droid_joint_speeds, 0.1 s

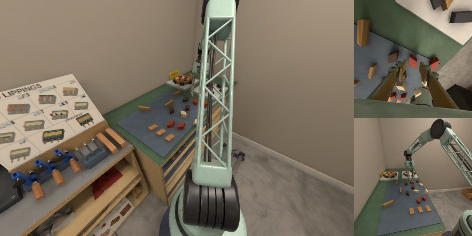R joints 59 43 80 4 76 10, 455 -665 94, -11 31 -94, -94 -34 0, 49. Torso joints 23. Base. Head -52 41. Camera 32 143 601, 47 -59 -66, -79 -62 0

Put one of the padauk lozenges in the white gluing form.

[-0.10, -0.48, 0.88, -0.14, -1.03, 0.18, 0.72, 0.000, 0.000, 0.000, 0.00, 0.00, 0.00]
